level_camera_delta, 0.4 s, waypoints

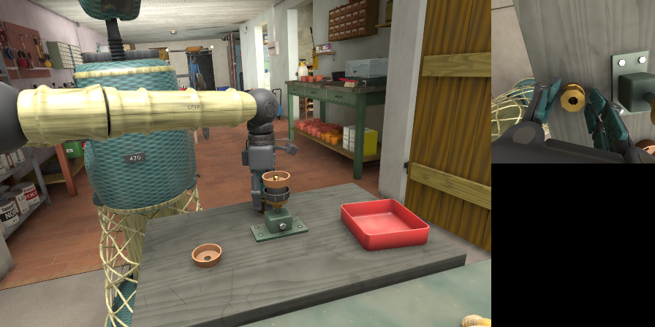R 24 328 668, 0 100 0, -19 0 -98, 54. Camera 362, -3 33 95, 100 8 0

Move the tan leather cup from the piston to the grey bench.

R500473500500500500500
